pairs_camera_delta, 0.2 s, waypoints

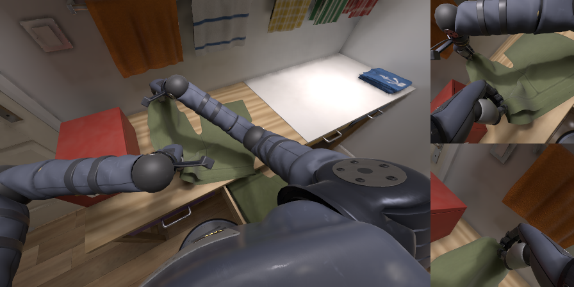R -243 -189 633, -25 31 92, -62 -78 9, 0, tips 16 47 121, 19 62 126, 3 58 125, -13 53 122, -27 55 109. L -115 80 490, 0 58 82, 15 81 -57, 0, tips 18 -48 121, 16 -61 126, 4 -56 125, -12 -51 122, -27 -53 109. Base. Head -25 55. Camera 724, 0 -57 -82

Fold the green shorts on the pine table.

R: position x=-29 y=+5 z=-3 rotation rx=+0.0 ry=-1.4 rz=-2.0 thumb thumb_x=+3 thumb_y=+23 thumb_z=-13 index index_x=+1 index_y=-23 index_z=-9 middle middle_x=+1 middle_y=-9 middle_z=-4 ring ring_x=+0 ring_y=+0 ring_z=+0 little little_x=+0 little_y=+0 little_z=+0 | L: position x=-16 y=+0 z=+0 rotation rx=+0.0 ry=-1.1 rz=-1.6 thumb thumb_x=+2 thumb_y=-25 thumb_z=-14 index index_x=+4 index_y=+22 index_z=-9 middle middle_x=+1 middle_y=+10 middle_z=-5 ring ring_x=+0 ring_y=+0 ring_z=+0 little little_x=+0 little_y=+0 little_z=+0 | base forward=-6 left=+0 turn_left=-2.0
